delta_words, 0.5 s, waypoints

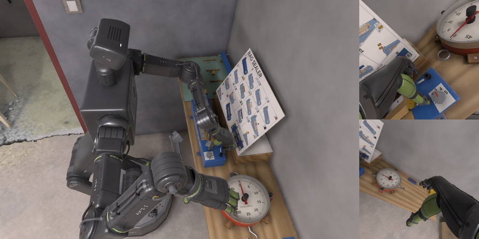R 95 666 257, 0 100 0, 100 0 5, 96, tips 15 -12 123, 21 106 124, 4 106 125, -13 107 122, -28 104 102. L 223 1033 636, -4 100 -1, -100 -4 5, 48, tips 13 8 123, 18 -65 106, 7 -45 62, -10 -43 56, -22 -42 51. Base. Camera 1095, 2 79 62, 100 -3 0

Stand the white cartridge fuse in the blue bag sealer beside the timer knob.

R right 3 down 1 tipaway 0 L right 3 down 2 tipaway 0 close 12t502483494i498487507m500501508r500501504l501501503 B500500500
